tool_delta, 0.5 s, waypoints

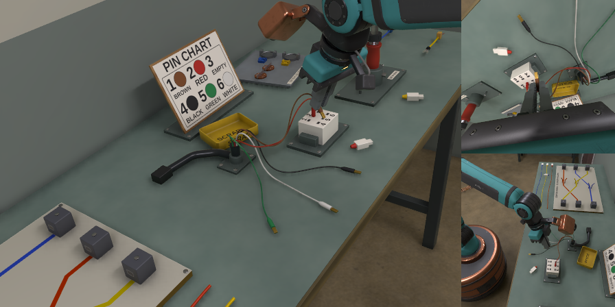R 119 461 835, -21 92 33, -81 2 -58, 7. Camera 589, -6 56 83, 99 10 0

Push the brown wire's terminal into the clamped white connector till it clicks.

R468479523496451492493
